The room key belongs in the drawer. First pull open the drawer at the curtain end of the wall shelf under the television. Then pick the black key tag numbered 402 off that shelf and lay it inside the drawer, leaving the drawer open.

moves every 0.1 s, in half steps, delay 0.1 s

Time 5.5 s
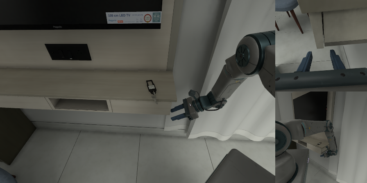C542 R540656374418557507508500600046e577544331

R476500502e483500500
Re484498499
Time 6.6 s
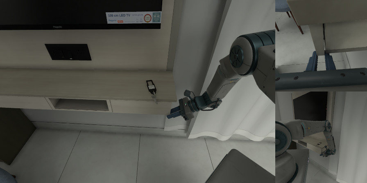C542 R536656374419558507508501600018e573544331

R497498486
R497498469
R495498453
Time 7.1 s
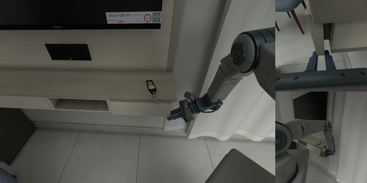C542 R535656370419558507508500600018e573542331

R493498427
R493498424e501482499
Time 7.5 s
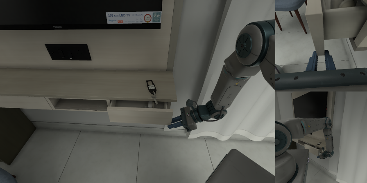C542 R534656357419558507508500600017e574537330

R492498422
R492500425
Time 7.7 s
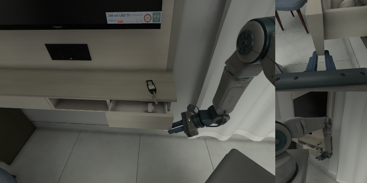C542 R534656351419558507508500600017e574535330

R492500434
R492500445
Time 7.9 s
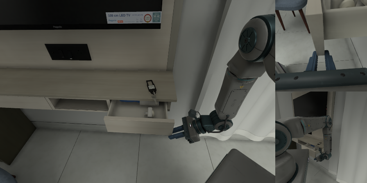C542 R533656342419558507508500600017e575534330

R495500459
R495500473e497502500
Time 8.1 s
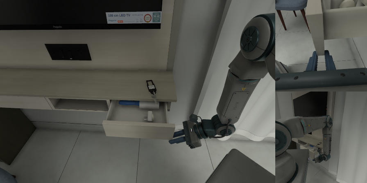C542 R533656337419558507508500600017e575534330

R497500486e494502500
hold
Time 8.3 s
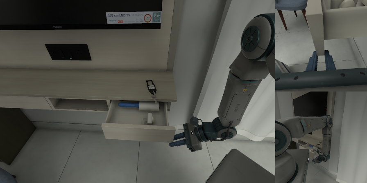C542 R532656335419558507508500600017e575534330

hold
hold
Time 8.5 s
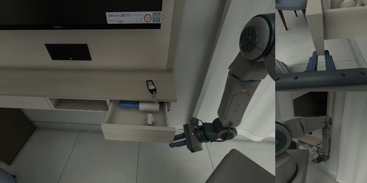C542 R532656334419558506508500600017e575534330

R497500497501500501529
hold
hold
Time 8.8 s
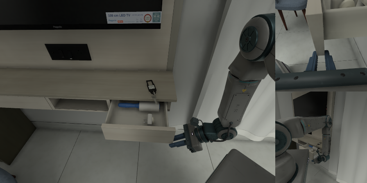C542 R532656334418558506508500600029e575534330

R501500499500502500500
R508498500
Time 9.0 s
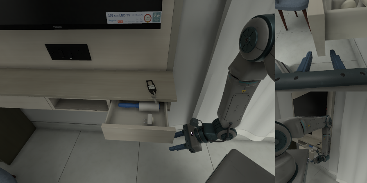C542 R532656333418557506508500600046e575534330

R521496498499502499500
R540482505499506499500
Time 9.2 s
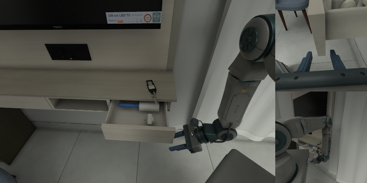C542 R532656333418557507508500600046e575534330

R560460513494516497500
R564434526491524497500
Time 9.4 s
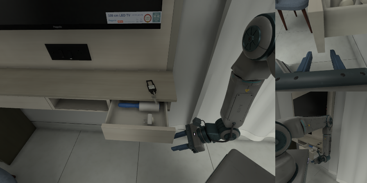C542 R536655334419558508510500600046e577533330

R556416537489530495500e518410476
R540406547489534495500e504394467
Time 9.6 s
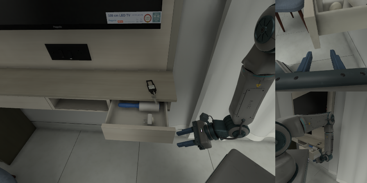C542 R541651335420559511516502599046e581526328

R528404555490536493500e494392460
R516408561490538493516e485400455
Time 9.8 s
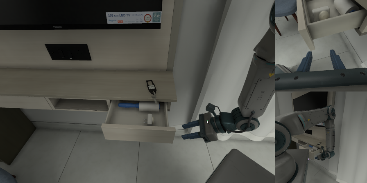C542 R547640341423561519529506595046e582516325

R504412568490538493500e475406454
R488418572490538493500e467418454
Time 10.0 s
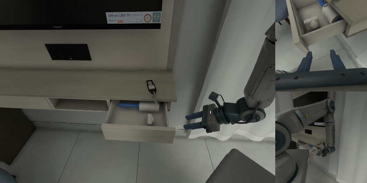C542 R549630346428564527541509591052e581506321

R479424577491538494500e463428455
R469436578494538494500e454442458
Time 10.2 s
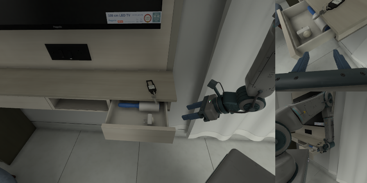C542 R548624352432566532550510586062e577497316

R457444581496538493500
R445454580497538492500
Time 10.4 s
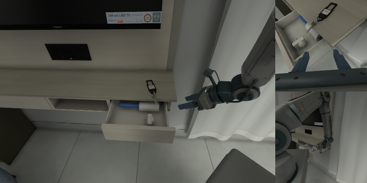C542 R545615361440569540564512576062e573491312

R438462579498540493500
R432474576500540492500
